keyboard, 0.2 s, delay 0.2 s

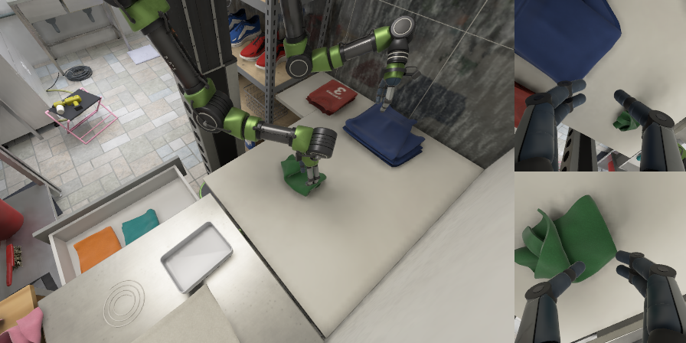R 169 757 505, 7 99 -11, 31 -12 -94, 44, tips 0 -31 145, 12 30 147, -12 31 147. L 456 608 723, 3 99 -16, -23 -15 -96, 40, tips 0 29 145, 12 -28 147, -12 -28 146. Base. Camera 1710, -2 82 57, 100 2 0

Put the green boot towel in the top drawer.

R> d6 f12 w6 i2 q6 j2 z2 L> x1
